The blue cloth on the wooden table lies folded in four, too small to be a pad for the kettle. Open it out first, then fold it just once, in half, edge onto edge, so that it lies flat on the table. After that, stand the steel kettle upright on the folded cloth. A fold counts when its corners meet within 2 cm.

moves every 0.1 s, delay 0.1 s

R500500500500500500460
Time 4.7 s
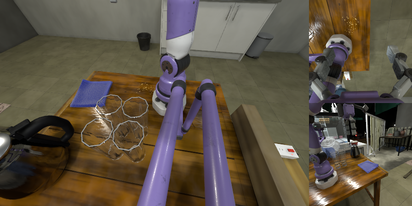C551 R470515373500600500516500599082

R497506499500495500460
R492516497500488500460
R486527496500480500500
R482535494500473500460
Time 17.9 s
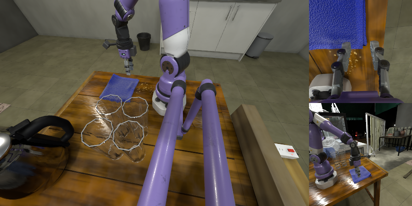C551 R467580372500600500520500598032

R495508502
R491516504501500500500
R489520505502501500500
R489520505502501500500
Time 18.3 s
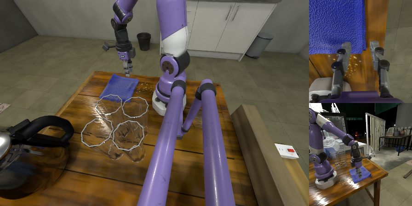C551 R465584373500600500520500598032

R492515504
R496509502
R498507500
R499506500500500500491
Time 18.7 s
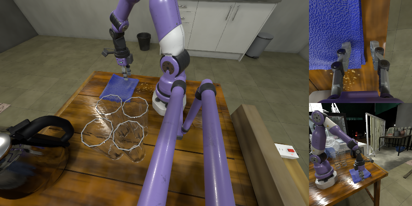C551 R462591374500600502521498598032

R500504498
R500501496500500500481
R499501495
R499501495501501500480
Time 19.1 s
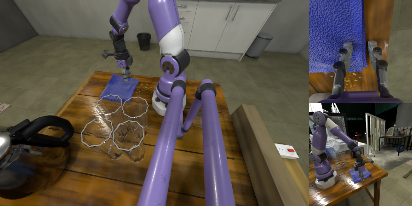C551 R461592373500600502521498598019

R499501494
R499501494500500500500
hold
R500500498
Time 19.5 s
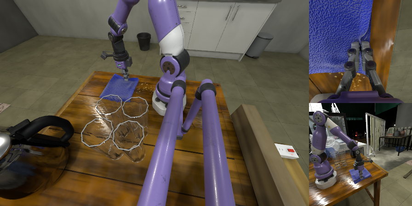C551 R461592371500600503522497598002

R500495497
R499489494
R498486493
R499487494
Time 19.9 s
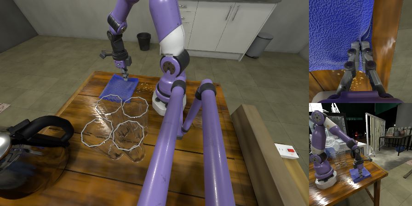C551 R461590369500600503522497598002

R500493497
R500498499
hold
hold
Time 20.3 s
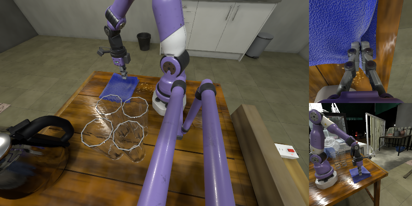C551 R460586368500600502522497598002

R500504504
R501508507
R502509507
R502508507500500500530
R501505505
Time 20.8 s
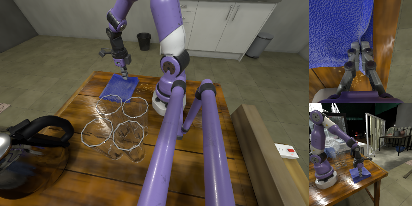C551 R461589370500600502522498598002

hold
R500500500
hold
hold
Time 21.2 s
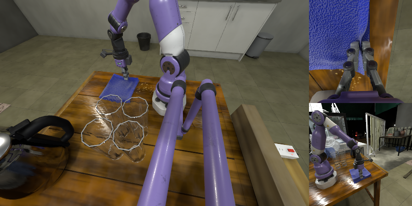C551 R461590371500600502522498598011

hold
hold
R500499501
R501495505
R502492508
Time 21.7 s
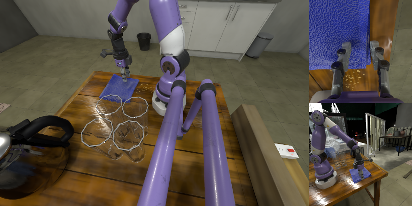C551 R461590371500600502522498598032

R501494505
R500498502
hold
hold
